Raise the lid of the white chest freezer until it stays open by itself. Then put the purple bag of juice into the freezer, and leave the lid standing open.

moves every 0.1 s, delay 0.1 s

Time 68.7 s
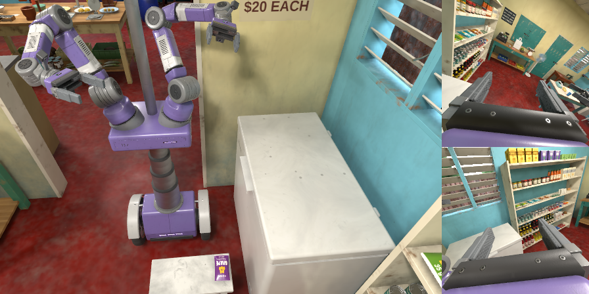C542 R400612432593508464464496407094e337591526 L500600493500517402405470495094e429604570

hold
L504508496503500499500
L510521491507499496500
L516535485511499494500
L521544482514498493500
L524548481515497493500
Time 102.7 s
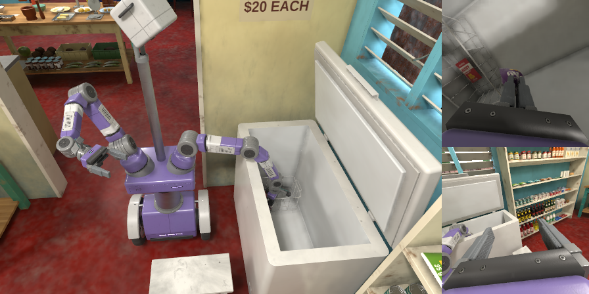C542 R400694432593508464464496407094e337674526 L580866514500600500445500417010e537746516

L500500500500500500540
L500500500500500500540
L500500500500500500540
L500499500500500500539
hold
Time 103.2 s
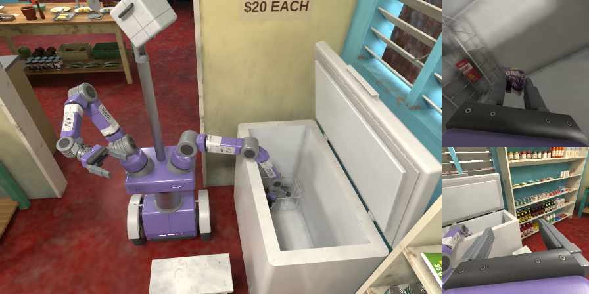C542 R400694432593508464464496407094e338674526 L580866514500600500445500417045e537747516

hold
hold
hold
hold
L500495500500500500505
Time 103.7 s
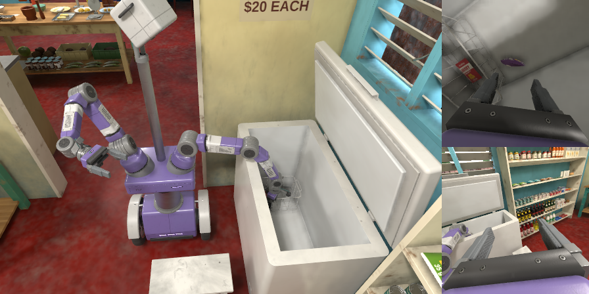C542 R399694432593508464464496407094e338674526 L580866514500600500445500417070e537746516

L502483501
L504468501500500500508
L506456500
L506449500500500500508
L505447500
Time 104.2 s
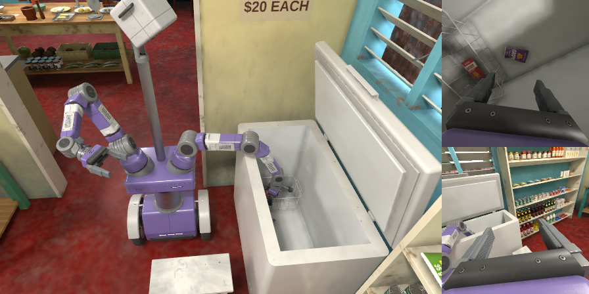C542 R399694432593508464464496407094e338674526 L582854514500600500445500417083e536735516

L504447500500500501503
L503447500e488463503
L502447500e486464504
L501447501e484465503
L501447500500500498500e482465502
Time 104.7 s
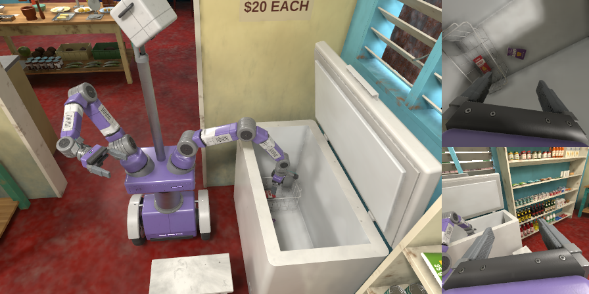C542 R400694432593508464464496407094e338674526 L584824514500600500445500417094e529714517

L501447500501500494500e477462502
L500447499501500491500
R500500500 L499447497501500489500
L497447497501500488500
L494448495501500489500
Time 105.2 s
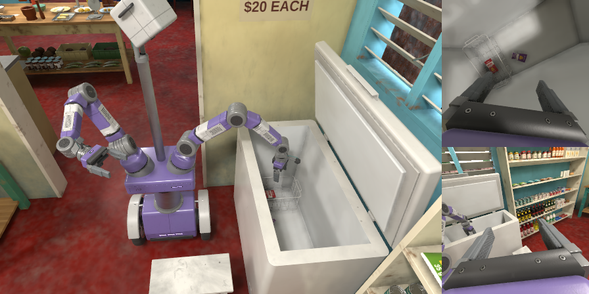C542 R400694432593508464464496407094e338674526 L584795514513599501445508417094e516693518

L493448494502500489500
L492448494502500489500
L492454495501500490500
L495468497500500494500
L497480498500500496500
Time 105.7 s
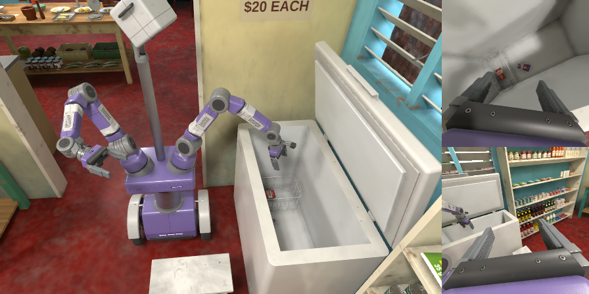C542 R399694432593508464464496407094e338674526 L580767511534594503448521417094e496677524

L498485497501500497500
L497485498501500497500
L498484498500500497500
L498484498500500497500e488495498
L497479497501500495500e483493494
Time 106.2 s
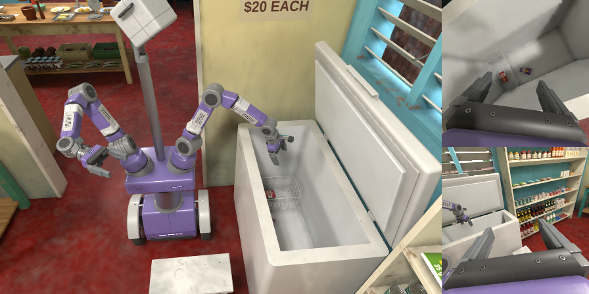C542 R400694432593508464464496407094e338674526 L578757510540592504450525417094e489673527

L495471497501500493500e476491492
L495473495e479492493
L497488497501500498500
hold
L500502500500500500500
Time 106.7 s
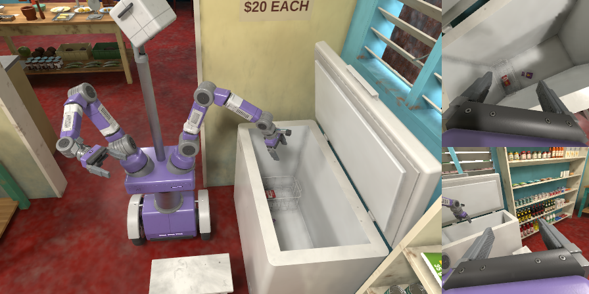C542 R399694432593508464464496407094e338674526 L577747508547588504452529417094e481670525

L499500500
hold
hold
hold
hold
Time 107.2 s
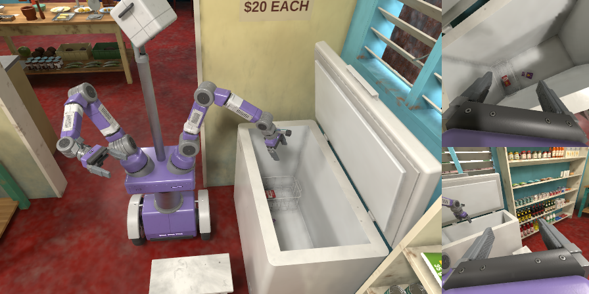C542 R400694432593508464464496407094e338674526 L577747508547588504452529417094e481670525

hold
hold
hold
hold
hold
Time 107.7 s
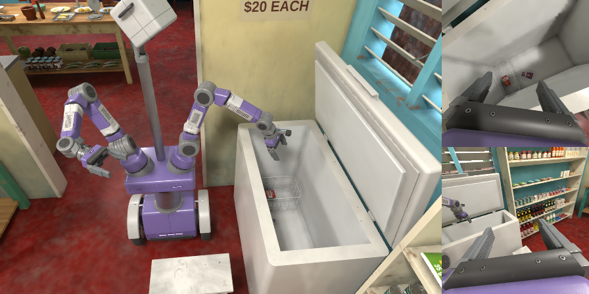C542 R400694432593508464464496407094e338674526 L577747508547588504452529417094e481670525

hold
hold
hold
hold
hold
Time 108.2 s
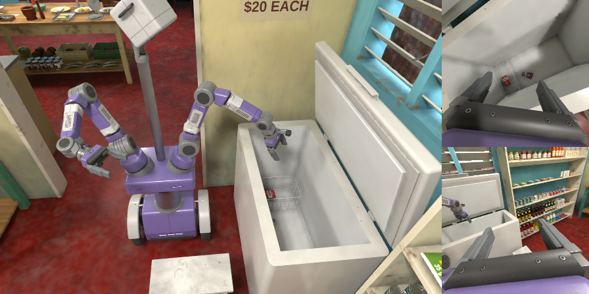C542 R400694432593508464464496407094e338674526 L577747508547588504452529417094e481670525

done
